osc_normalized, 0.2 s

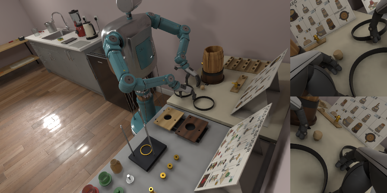R 491 -97 777, -4 20 -98, 97 22 0, 66, tips 15 6 124, 24 86 125, 6 89 125. L 469 62 777, 1 -21 -98, -100 -5 0, 65, tips 16 -7 124, 24 -86 125, 7 -87 125. Base. Camera 899 -987 1575, -54 60 -60, 82 53 -21

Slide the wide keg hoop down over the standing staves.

[-0.006, -0.008, 0.001, 0.000, 0.000, 0.000, -0.35, 0.000, 0.000, 0.000, 0.000, 0.000, 0.000, 0.004, -0.011, -0.003, -0.005, 0.007, 0.003, 0.000, 0.000, 0.000, -0.34, 0.000, 0.000, 0.000, 0.000, 0.000, 0.000, 0.000, 0.000, 0.000, 0.000, 0.000, 0.000]
